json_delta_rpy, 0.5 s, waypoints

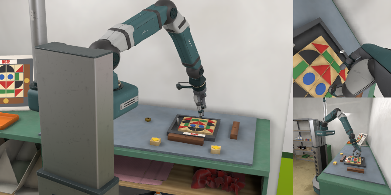R 659 -130 91, -17 -28 -94, 94 23 -24, 28, tips 15 18 124, 16 76 125, 7 44 74. Base. Camera -1081 -833 821, 82 47 -33, 51 -86 2

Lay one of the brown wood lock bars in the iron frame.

{"arm": {"position": {"x": -152.8, "y": -6.0, "z": -5.8}, "rotation": {"roll": -5.1, "pitch": -15.5, "yaw": -1.5}, "grip": 0.28, "thumb": {"thumb_x": -0.1, "thumb_y": 0.3, "thumb_z": 0.0}, "index": {"index_x": -0.7, "index_y": 0.3, "index_z": -0.1}, "middle": {"middle_x": 0.0, "middle_y": 0.0, "middle_z": -0.2}}, "base": {"forward": 0.1, "left": 0.0, "turn_left": 0.0}}
